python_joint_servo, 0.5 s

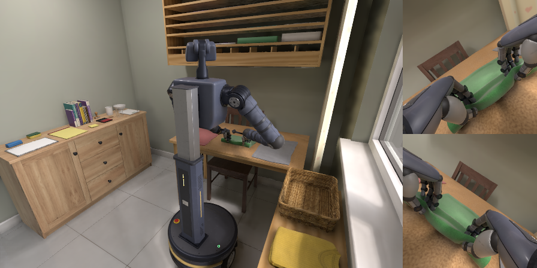R joints 19 39 -62 105 -8 -38 66, 479 -85 73, 24 24 -94, 91 27 30, 10, tips 15 33 126, 21 58 126, 4 59 126, -12 59 122, -28 60 110. L joints 41 34 -95 105 -18 -63 103, 465 46 73, 28 -18 -94, -95 7 -29, 9, tips 15 -33 125, 22 -57 126, 4 -58 126, -13 -59 122, -28 -60 109. Torso joints 762. Base. Camera -924 -710 788, 74 55 -39, 59 -81 -3
right.servo_j([0.331, 0.681, -1.076, 1.824, -0.141, -0.655, 1.160])
right.gripper.move(0.010)
right.move_thumb(0.015, 0.033, 0.126)
right.move_index(0.021, 0.058, 0.126)
right.move_middle(0.004, 0.059, 0.126)
right.move_ring(-0.012, 0.059, 0.122)
right.move_little(-0.028, 0.060, 0.110)
left.servo_j([0.724, 0.585, -1.661, 1.841, -0.313, -1.102, 1.799])
left.gripper.move(0.009)
left.move_thumb(0.015, -0.033, 0.125)
left.move_index(0.022, -0.057, 0.126)
left.move_middle(0.004, -0.058, 0.126)
left.move_ring(-0.013, -0.059, 0.122)
left.move_little(-0.028, -0.060, 0.109)
torso.move(0.762)
base.move(0.000, 0.000, 0.000)

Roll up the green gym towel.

right.servo_j([0.491, 0.695, -1.164, 1.816, 0.197, -0.767, 1.050])
right.gripper.move(0.000)
right.move_thumb(0.015, 0.047, 0.123)
right.move_index(0.021, 0.050, 0.124)
right.move_middle(0.004, 0.052, 0.124)
right.move_ring(-0.012, 0.048, 0.122)
right.move_little(-0.028, 0.051, 0.109)
left.servo_j([0.796, 0.597, -1.629, 1.849, -0.017, -1.054, 1.693])
left.gripper.move(0.000)
left.move_thumb(0.015, -0.037, 0.124)
left.move_index(0.021, -0.052, 0.126)
left.move_middle(0.004, -0.048, 0.125)
left.move_ring(-0.013, -0.049, 0.122)
left.move_little(-0.027, -0.050, 0.109)
